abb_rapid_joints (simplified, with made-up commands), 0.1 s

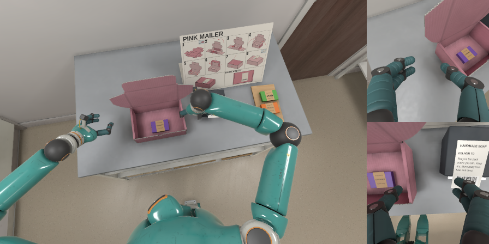R joints 86 55 -65 99 -97 89 -29, 511 -165 985, 16 -1 -99, 0 -100 1, 102, tips 0 -60 146, 12 59 147, -12 58 147. L joints 82 87 -76 117 -101 36 -66, 530 226 1024, 58 -40 -71, -57 -82 1, 50, tips 0 34 145, 12 -33 146, -12 -33 146. Torso joints 481. Base. Camera 203 -45 1852, 30 -7 -95, -18 -98 1
T_ROB_R: MoveAbsJ [86.2,55.3,-65.3,98.5,-97.3,89.5,-28.8], v10, fine, tool0;
T_ROB_R: g_MoveTo 101.6;
T_ROB_R: Set_thumb [0.0,-60.1,145.7];
T_ROB_R: Set_index [11.5,58.9,146.7];
T_ROB_R: Set_middle [-11.5,58.4,147.1];
T_ROB_L: MoveAbsJ [82.0,86.8,-75.5,117.3,-100.7,35.9,-66.2], v10, fine, tool0;
T_ROB_L: g_MoveTo 49.9;
T_ROB_L: Set_thumb [0.0,34.0,145.4];
T_ROB_L: Set_index [11.5,-32.9,146.4];
T_ROB_L: Set_middle [-11.5,-33.1,146.3];
Set_torso [481.0];
Set_base [0.0,0.0,0.0];

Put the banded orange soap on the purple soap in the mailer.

T_ROB_R: MoveAbsJ [83.0,63.2,-63.8,99.4,-95.5,88.2,-35.7], v400, fine, tool0;
T_ROB_R: g_MoveTo 102.0;
T_ROB_R: Set_thumb [0.0,-59.6,145.6];
T_ROB_R: Set_index [11.5,59.3,146.6];
T_ROB_R: Set_middle [-11.5,58.5,147.0];
T_ROB_L: MoveAbsJ [82.0,86.8,-75.5,117.3,-100.7,36.0,-66.2], v10, fine, tool0;
T_ROB_L: g_MoveTo 50.5;
T_ROB_L: Set_thumb [0.0,33.7,145.5];
T_ROB_L: Set_index [11.5,-32.6,146.5];
T_ROB_L: Set_middle [-11.5,-32.9,146.4];
Set_base [-0.2,0.1,0.0];
